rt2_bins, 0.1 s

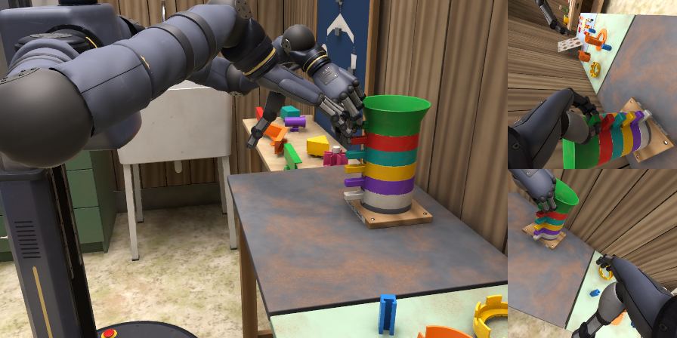R 451 -269 266, 0 0 -100, 100 9 0, 96, tips 15 -27 115, 21 120 115, 4 121 116, -13 121 113, -28 117 92. L 604 -8 220, 57 6 -82, -12 99 0, 12, tips 15 -33 124, 23 -60 125, 6 -60 125, -10 -40 60, -20 -38 55. Base. Camera 367 -976 503, 2 93 -37, 100 -3 -3

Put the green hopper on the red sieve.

0 128 128 128 128 128 128 0 128 128 128 128 128 128 128 128 128 128 128 128 128 128 128 128 128 128 128 128 128 216 128 129 128 128 126 127 129 126 128 128 128 128 128 128 128 128 128 128
